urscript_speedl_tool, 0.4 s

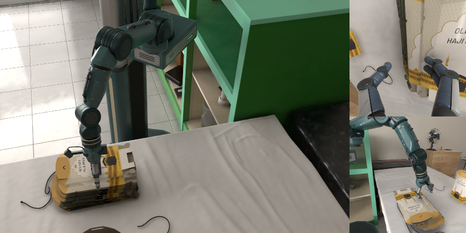R -227 1062 831, 7 94 -33, -20 33 92, 60, tips 0 -38 122, 10 36 123, -10 36 123. Camera 1156, 2 68 73, 100 -3 0

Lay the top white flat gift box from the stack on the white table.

speedl(in_tool([0.001, 0.156, -0.095, 0.51, 0.00, -0.01]), a=5)
rq_move(145)
set_thumb([0.000, 0.018, 0.000])
set_index([0.000, -0.016, -0.001])
set_middle([0.000, -0.016, -0.001])
